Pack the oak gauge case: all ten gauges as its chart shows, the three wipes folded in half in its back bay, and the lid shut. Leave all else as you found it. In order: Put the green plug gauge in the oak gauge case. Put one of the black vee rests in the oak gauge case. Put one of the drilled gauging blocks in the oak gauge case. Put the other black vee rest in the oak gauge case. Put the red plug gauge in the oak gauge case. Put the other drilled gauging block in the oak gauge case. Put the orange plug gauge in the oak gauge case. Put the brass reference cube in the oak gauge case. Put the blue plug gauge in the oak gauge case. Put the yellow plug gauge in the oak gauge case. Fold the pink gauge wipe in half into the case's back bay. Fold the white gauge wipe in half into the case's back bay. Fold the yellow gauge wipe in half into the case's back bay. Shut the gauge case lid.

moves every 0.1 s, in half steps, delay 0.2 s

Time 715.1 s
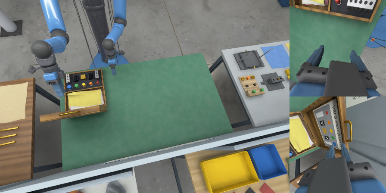C570 R407687319512580441517440422024e385693414 L460759400505597477480524595087e470728488

R523508430504500500500 L530500513504500502500
R517510446504500500500 L522500508504500500500
R511506468 L512500506
R504504486 L506498504
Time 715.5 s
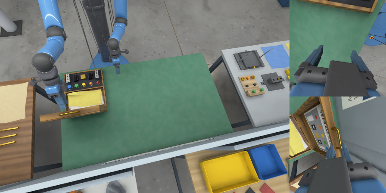C570 R413687303512582444517443420024e388678406 L467759403504598479479521596092e471728490

hold
hold
hold
hold
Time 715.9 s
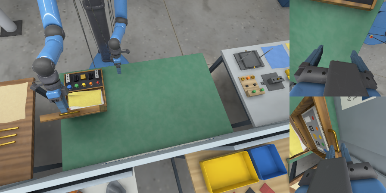C570 R414688300512582444517443420024e389673403 L468759403504598480479520596092e472728490

hold
hold
hold
L498500500
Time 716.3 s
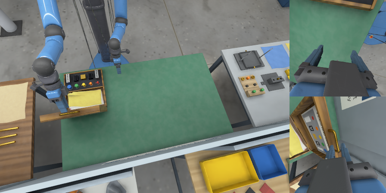C570 R414688300512582444517443420024e389673404 L468759403504598480480520596092e472728490

hold
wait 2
R500502498
R500506496
R502512492
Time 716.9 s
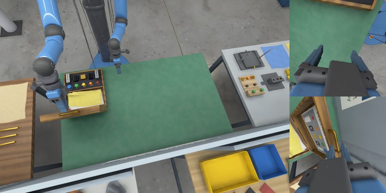C570 R414688300512582444517443420024e389673404 L468759403504598480480520596092e471728490

R502518488
R502522486
R502524484
R504522486500498500500
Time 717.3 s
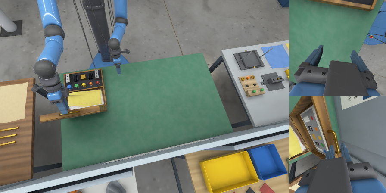C570 R414691299512582444517443420024e389672403 L468759403504598480480520596092e471728490

R504518488
R502514490
R500508494 L500498500
hold
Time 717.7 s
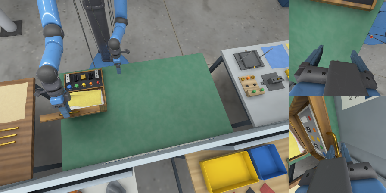C570 R415696295512582444518443420024e389670402 L468759403504598480480520596092e471728490

R500500500
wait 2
R500500502500500500497
hold
R500502502
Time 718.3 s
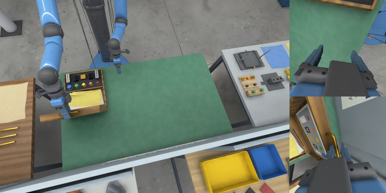C570 R415697294512582444518443420024e389669402 L468759403504598480480520596092e471728490

R500502502
R498502500500502500494
R498502500
hold
